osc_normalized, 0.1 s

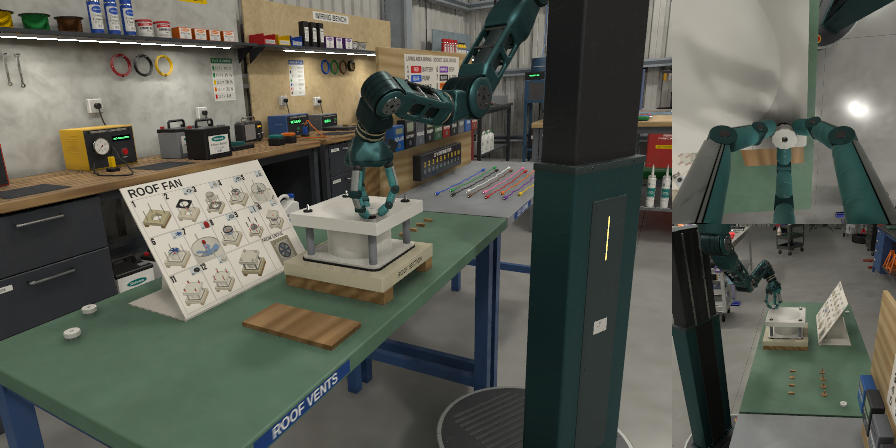R 30 482 990, -1 0 -100, -100 10 1, 24, tips 0 -19 152, 17 10 152, -18 11 152. Base. Camera -839 1011 1233, 86 -44 -26, -47 -88 -6

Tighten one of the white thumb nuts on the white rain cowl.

[-0.002, 0.000, 0.000, 0.002, 0.009, 0.230, 0.67, 0.000, 0.000, 0.000, 0.007, 0.001, -0.005, -0.007, 0.006, -0.006, 0.000, 0.000, 0.000]
